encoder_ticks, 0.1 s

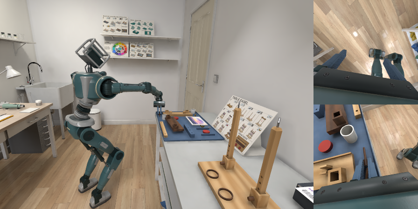R joints 90 27 -118 53 -89 107 158, 501 -364 23, -47 -49 -74, -72 70 0, 13. L joints 98 82 -88 128 97 -97 46, 330 332 135, 0 0 -100, 0 -100 0, 110. Torso joints 320. Base. Camera -574 -1286 514, 72 64 -28, 67 -74 3
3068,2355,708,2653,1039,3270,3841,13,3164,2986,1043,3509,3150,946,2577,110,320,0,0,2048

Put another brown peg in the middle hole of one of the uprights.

3079,2360,709,2663,1041,3279,3842,0,3164,2986,1043,3509,3150,946,2577,110,320,0,0,2048
